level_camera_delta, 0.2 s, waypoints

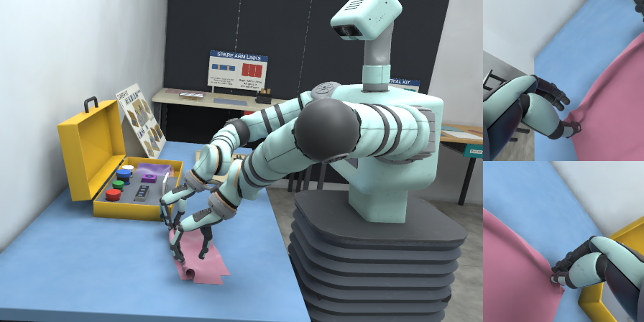R -131 463 952, 0 100 1, -98 0 -20, 0, tips 14 33 105, 20 41 105, 3 38 105. L -60 441 777, 0 100 0, 97 0 25, 30, tips 13 -18 105, 18 -61 105, 3 -61 105. Base. Camera 488, 3 28 96, 99 -11 0

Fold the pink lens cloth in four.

R500500500t500518493i497490496m501495497 L500502500500500500504t500502500i500498500m500498500 B500500500
